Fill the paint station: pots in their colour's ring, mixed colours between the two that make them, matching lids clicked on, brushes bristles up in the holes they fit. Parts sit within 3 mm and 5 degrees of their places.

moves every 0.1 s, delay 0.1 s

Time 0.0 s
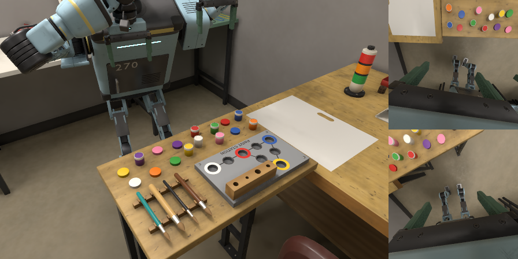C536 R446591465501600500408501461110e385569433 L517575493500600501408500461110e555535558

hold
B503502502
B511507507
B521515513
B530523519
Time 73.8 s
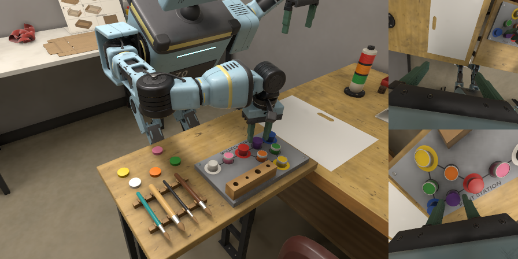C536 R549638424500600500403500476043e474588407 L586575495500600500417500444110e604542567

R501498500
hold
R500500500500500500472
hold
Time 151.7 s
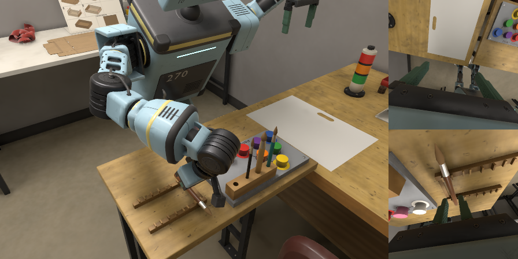C536 R495638378472587541417500444025e447584398 L586575495500600500417500444110e605542567

hold
hold
R500506500500501500500
R500512500
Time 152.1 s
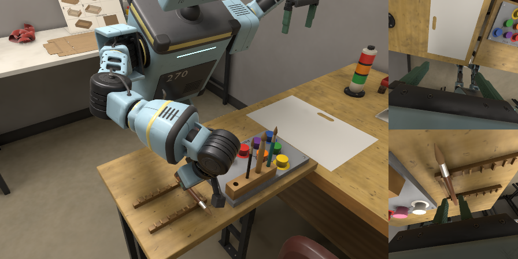C536 R494638378472586541417500444025e447584398 L586575495500600500417500444110e605542567

R500516499500501500500
R500515500
R500511500
R500506500
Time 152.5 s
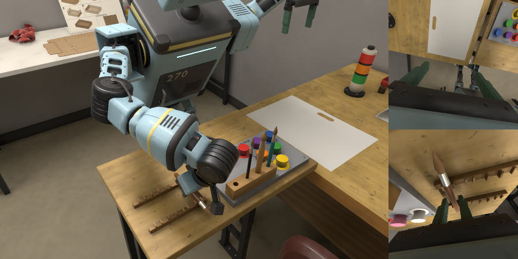C536 R495645378472586542417500445025e448587398 L586575495500600500417500444110e605542567

hold
hold
R500500500500500500475
hold
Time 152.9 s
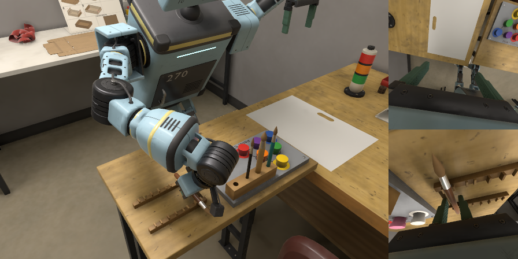C536 R495646378472586542417500445024e448588398 L586575495500600500417500444110e605542567

hold
hold
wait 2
R500491500
R500483500499500500500
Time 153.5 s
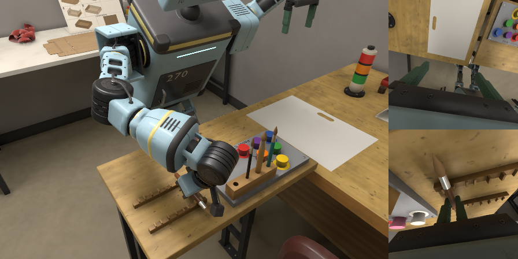C536 R495646378472586542417500445012e448588398 L586575495500600500417500444110e605542567

R504482499494500496500
R509486498489500492500
R511487498486500490500
R512487498485500490500
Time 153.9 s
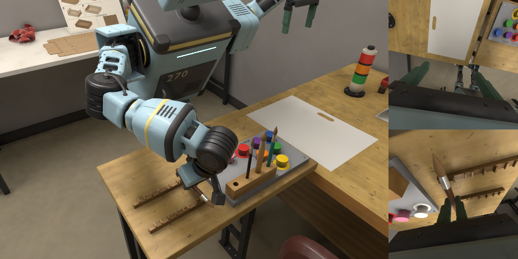C536 R496639377477591534417500445012e444583398 L586575495500600500417500444110e605542567

R512486498485500490500
R511487498485500490500e480486502
R512486498484500489500e482485502
R512486498485499489500
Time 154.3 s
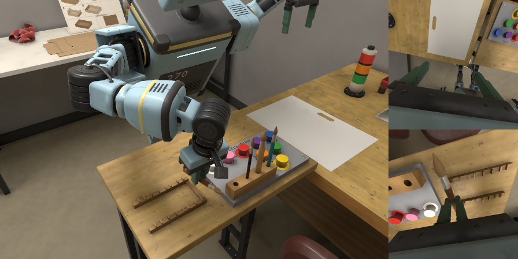C536 R501633377491599513417500445012e435577398 L586575495500600500417500444110e605542566

R512486498485499489500
R512488498485500490500
R512486498485500490500
R512486498485499489500
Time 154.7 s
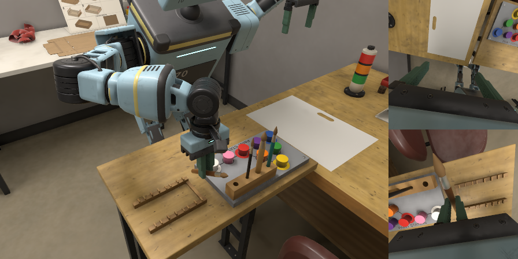C536 R506628376506599490417500445012e429573399 L586575495500600500417500444110e605542567

R512486498485499489500
R512486498485500489500
R512486498484500490500
R512487498484500490500
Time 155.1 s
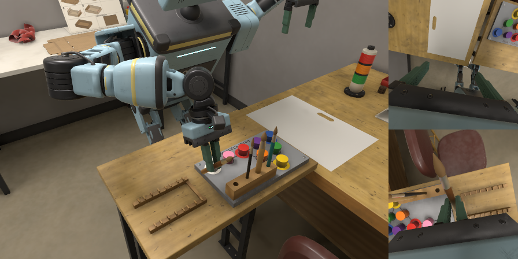C536 R511622375522592468417500444012e424572400 L586575495500600500417500444110e605542567

R512487498485500489500e494496502
R513487498485499489500
R514490499485499490500
R516494498485500490500
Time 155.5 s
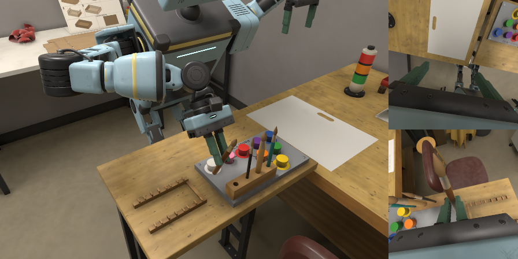C536 R517616375535578449417500444012e421571400 L586575495500600500417500444110e605542567

R517500498484500489500
R516504498485499489500
R513505499488499491500
R510503499491500494500
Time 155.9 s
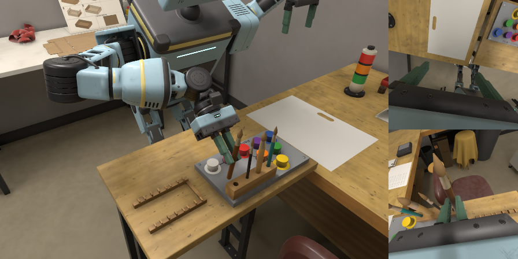C536 R523615374544561435417500444012e423575399 L586575495500600500417500444110e605542567

R505502500495500497500
hold
R500500500
hold
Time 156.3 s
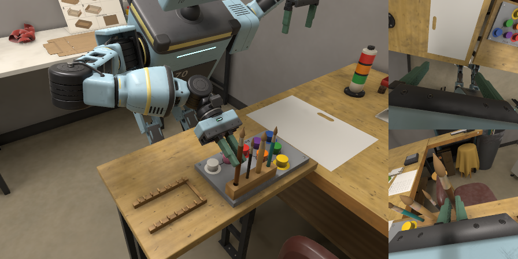C536 R526617373549551429417500444012e425577398 L586575495500600500417500444110e605542567

hold
R500502500
R499504501501500500500
R499507501
R500510500
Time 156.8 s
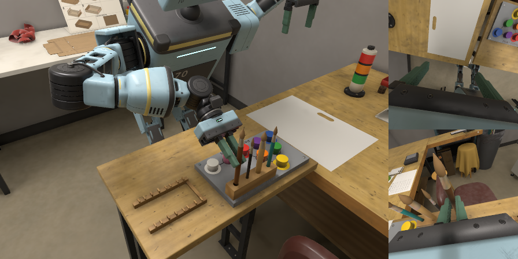C536 R526618374549551429417500444012e425578398 L586575495500600500417500444110e605542567

R500514500
R500515500
R500515500
R500515500
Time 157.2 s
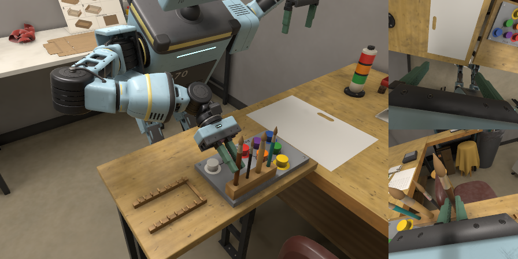C536 R526623374548551429417501444012e426580398 L586575495500600500417500444110e605542567

R500513500e501503499
R500508500
hold
R500501500
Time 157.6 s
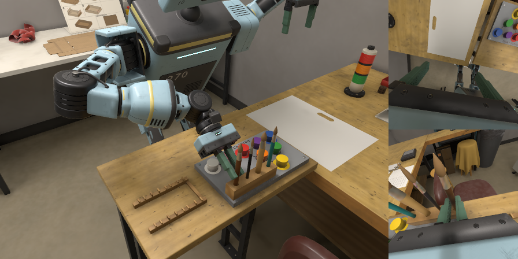C536 R526628374549551429417500444012e426582398 L586575495500600500417500444110e604542566

hold
hold
R500501500500500500511
hold
hold
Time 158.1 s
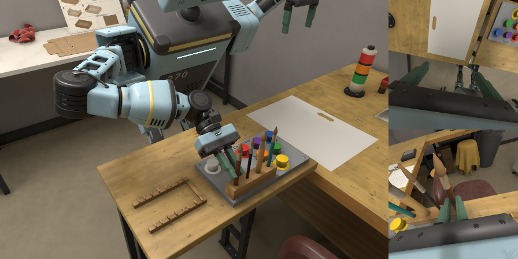C536 R526628374548551429417501444020e426583398 L586575495500600500417500444110e604542566

hold
hold
hold
hold
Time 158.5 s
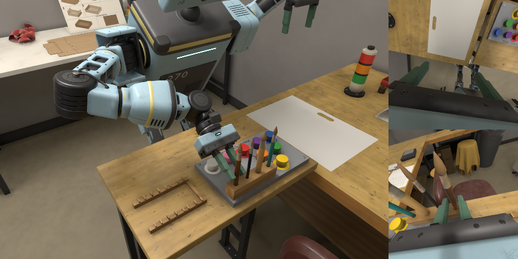C536 R526628374549551429417501444023e426583398 L586575495500600500417500444110e604542566

hold
R493496511
R485490522
R479478529
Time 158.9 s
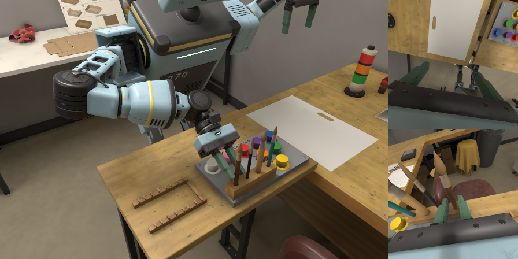C536 R525628374548551429417501444023e426582398 L586575495500600500417500444110e604542566

R478469530500500500537
R483466525
R489471517
R494483508e495487503
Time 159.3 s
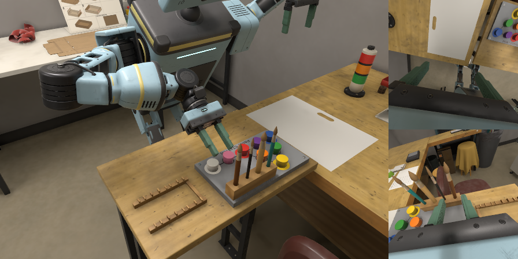C536 R516616387549551429418501443045e419577399 L586575495500600500417500444110e604542566

hold
hold
hold
hold
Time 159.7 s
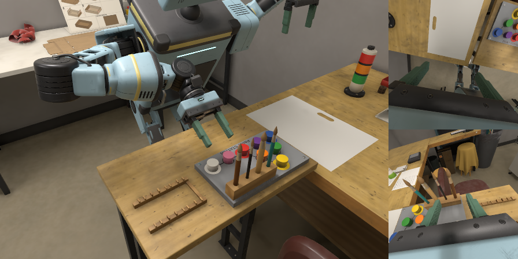C536 R515612389549551429418500443060e418574400 L586575495500600500417500444110e605542567

hold
hold
hold
hold
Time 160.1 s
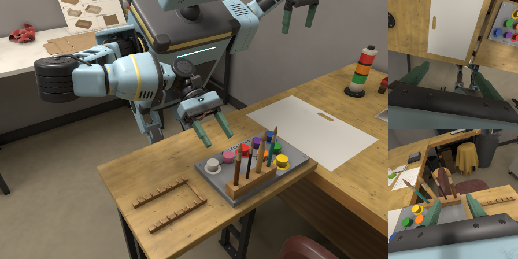C536 R515612389549551429418500443060e418574400 L586575495500600500417500444110e605542567

hold
hold
hold
hold
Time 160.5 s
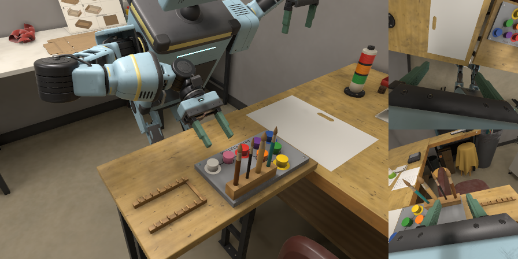C536 R515612389549551429418500443060e418574400 L586575495500600500417500444110e605542567

done
